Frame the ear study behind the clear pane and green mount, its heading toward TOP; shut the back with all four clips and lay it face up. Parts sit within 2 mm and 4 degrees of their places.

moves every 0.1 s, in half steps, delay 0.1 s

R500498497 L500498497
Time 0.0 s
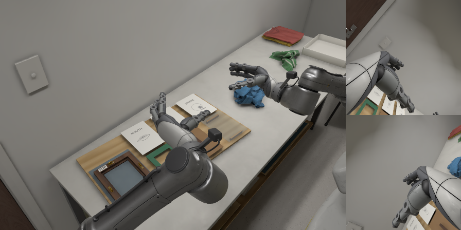C541 R546633453402506519519504598104t509490633i525612635m507613635r489613631e663659451 L502616393533509594594510466104t509510633i525388635m507387635r489387631e442654304

R500492497 L500492497
R500478497e499484501 L500478497e500484500
R501462499e500466500 L503464497e500468500
R503454497e500458500 L503456497e500460497
R501460496e500464500 L501462496e500466497
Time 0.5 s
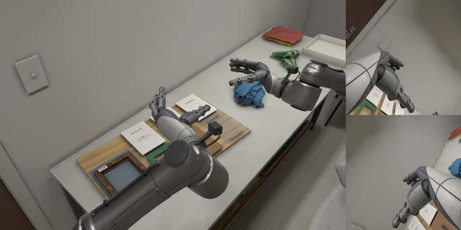C541 R546628453402506519519504598104t509490633i525612635m507613635r489613631e662655451 L502610393533509594594510466104t509510633i525388635m507387635r489387631e442650304

R500474497e500476500 L500474497e499480499
hold
hold
hold
hold
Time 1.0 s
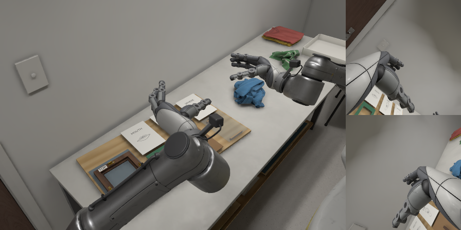C541 R546624453402506519519504598104t509490633i525612635m507613635r489613631e663650451 L502606393533509594594510466104t509510633i525388635m507387635r489387631e442645304

hold
B504500502
B514501509
B527502517
B537503523
B541503524
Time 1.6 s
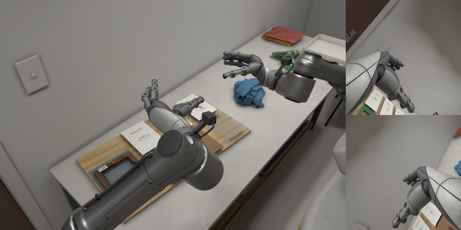C541 R537623456401505516516503599104t509490633i525612635m507613635r489613631e655650456 L495606395530509595595511470104t509510633i525388635m507387635r489387631e439645304

B536503521
B525502515
hold
hold
hold
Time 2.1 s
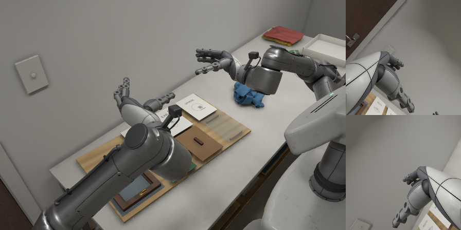C541 R519624462401506510511504599104t509490633i525612635m507613635r489613631e636650470 L480607399525509596596510474104t509510633i525388635m507387635r489387631e428644306

hold
hold
hold
hold
hold
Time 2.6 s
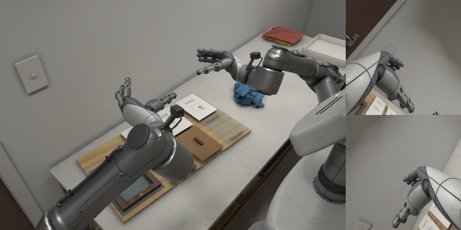C541 R519624462401506510511504599104t509490633i525612635m507613635r489613631e636650470 L481607399525509596596510474104t509510633i525388635m507387635r489387631e429645305

hold
hold
hold
Lt500502500i500497499m500499500
Lt499510496i500488494m500492496r500496498
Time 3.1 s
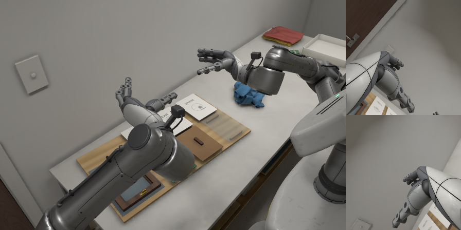C541 R520624462401506510511504599104t509490633i525612635m507613635r489613631e636650470 L481606399525509596596510474104t509510633i525387635m507387635r489387631e429645305

Lt498519491i500478486m500482489r500489494
Lt498523486i500477482m500476481r500480487
Lt498519486i500483485m500478482r500476480
Li500492491m500488488
Li500496494m500495495
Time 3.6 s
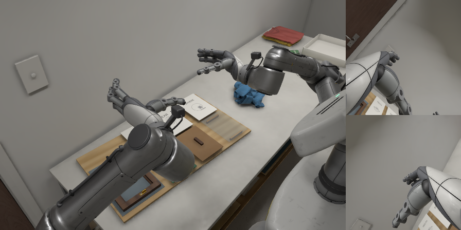C541 R520624462401506510511504599104t509490633i525612635m507613635r489613631e636650470 L481606399525509596596510474104t506537617i525360616m507360615r489363614e429645305

Lr500496497
Lt500501499i500498498r500498499
Rt500498500i500503499m500501500
Rt499490496i500513494m500508496r500504498
Rt498480490i500522486m500517489r500508495
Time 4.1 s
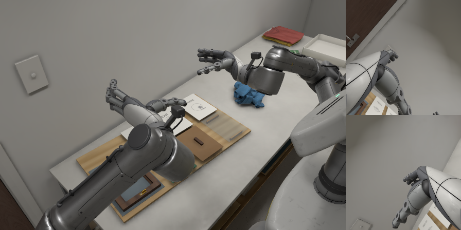C541 R520624462401506510511504599104t509488632i525614634m507613635r489613631e636650470 L481606399525509596596510474104t506539615i525357612m507357612r488357609e429645305

Rt498476485i500524481m500523483r500523485
Rt498482487i500518484m500521483r500524482
Ri500509490r500515487
Rt500496496i500504495m500506494r500506493
Rr500504495
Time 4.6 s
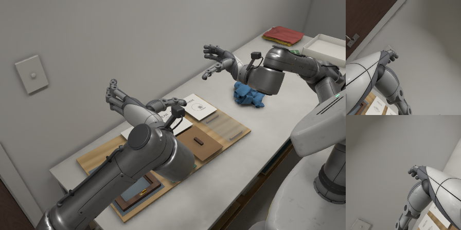C541 R520624462401506510511504599104t506462616i525641614m507642614r489639612e636650470 L481606399525509596596510474104t506539615i525357612m507357612r488357609e429645305

hold
R509502497497502497500 L499506496496500496500
R518510499494502491500 L494516494490500490500
R531518500490504484500 L489532491485498481500
R544522502486506480500 L485546490478498474500
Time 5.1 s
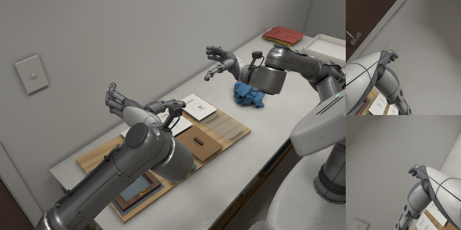C541 R522625462401510511512506599104t506461615i525643612m507643613r488643608e637649470 L480609398525512596597504474104t506539615i525357612m507357612r489357609e429645305

R557528498482508473500 L480558486469498466500
R564532494478508469500 L479564481464498460500
R569534485475508466500 L483564474462498459500
R574532481474508464500 L488562470462498459500
R578530474474508464500 L493556465462500459500e500504472
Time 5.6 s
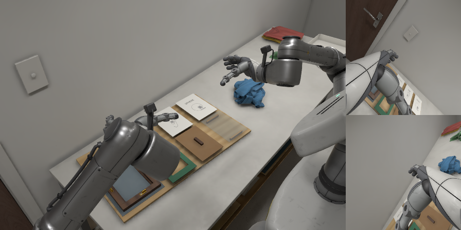C541 R538635461408536514522520595104t506461615i525643612m507643613r488643608e649638465 L475625394531530590592466480104t506539615i525358612m507357612r489357609e429649301

R578526466472506463500 L498550460462500459500e499490462
R578522457471506464500 L501544455462498459500e499490465
R576516451466506466500 L501540452462500459500e502486459
R568512447465506470500 L503532449464500457500e502492459
R563506444462508473500e519464479 L506524446464500457500e505492459
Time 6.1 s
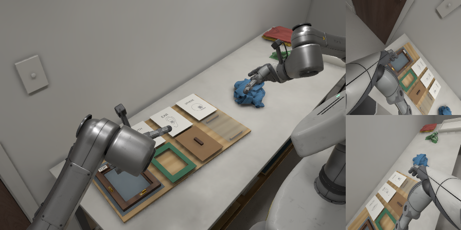C541 R558642451424564505537536586104t506461615i525643612m507643613r488643608e661625458 L475639382544544578572430499104t506539615i525358612m507357612r489357609e429648292

R557502444461510477500e527450468 L509516444465502456500e503484455
R550498445459510478500e524452468 L509508444465502456500e508488459
R542494448459514484500e516464476 L511498442467502454500e505496468
R532492455458516488500 L509494444467504454500e506488463
R520490463459518492500 L505486445467504454500e506488463
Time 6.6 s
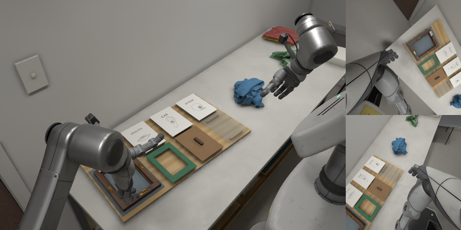C541 R571643436435575489553555565104t506461615i525643612m507643613r488643608e666615451 L478641367563544564539411524104t506539615i525358612m507357612r489357609e430646281

R512488469459520495500 L503478443467504454500e505496476
R505486476462524498500e507482487 L502472445468504453500e503506483
R497486486462528501500e501496499 L496466448469504452500
R490490493465530504500e496502504 L491460453469504452500
R486492500466530502500e497504506 L486456457469504452500
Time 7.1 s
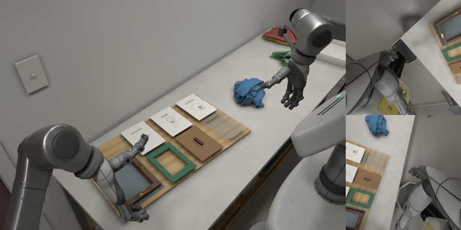C541 R572639430432570477564571529104t506461615i525643612m507643613r488643608e668611448 L479634353580531551502413550104t506539615i525358612m507357612r489357609e431644273

R486492505467530504500e490516513 L481452463471502453500
R484492510470532504500e490520515 L476450467471500453500
R480498514470534504500 L471450476469498452500
R479498518470534504500 L466452485468496453500
R479502524472536503500 L463454497467494454500
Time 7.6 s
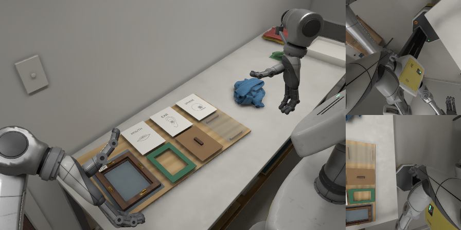C541 R566638432424562480564576489104t506461615i525643612m507643613r488643608e666614450 L473620345588508547468437571104t506539615i525358612m507357612r489357609e432645270

R478504527472536503500 L463458508467490457500
R476508529473536501500 L463466519464488460500e496510518
R477510534473536501500 L461472529461486463500e497510517
R477514537476536501500 L463482542459482464500
R478518538475538500500 L468490551458480468500
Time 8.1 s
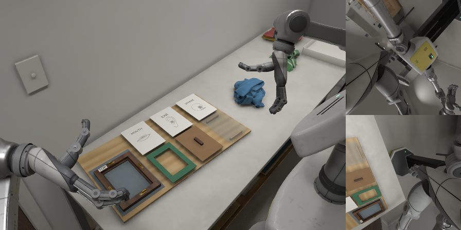C541 R560640441418557490554569451104t506461615i525643612m507643613r488643608e665617452 L462611350583494556444479580104t506539615i525358612m507357612r489357609e431646273

R478520538476538498500 L472498558455478474500
R478524541476538498500 L474506565455478477500
R477528542477538497500 L475518569454476481500
R480530542476538495500 L479526570454474484500
R480534542476538495500 L482536573451472487500
